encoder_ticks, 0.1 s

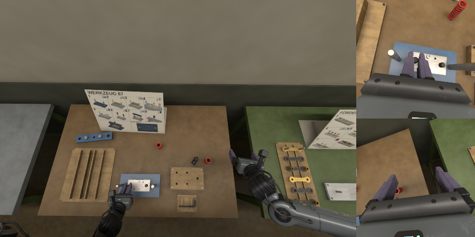R joints 9 73 -82 135 46 -58 -125, 311 -301 236, 62 -10 -78, -15 -99 0, 94. L joints 2 55 -106 109 70 -35 -134, 166 262 93, 64 -2 -77, -2 -100 0, 14. Torso joints 724. Base. Head 0 69. Camera 216 0 951, 36 0 -93, 0 -100 0
2146,2875,1116,3580,2577,1387,620,94,2069,2669,843,3290,2841,1655,519,14,724,0,0,2048,2047,2831

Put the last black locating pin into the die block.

2146,2875,1116,3580,2577,1387,620,94,2068,2661,847,3275,2836,1652,531,0,724,0,0,2048,2047,2831
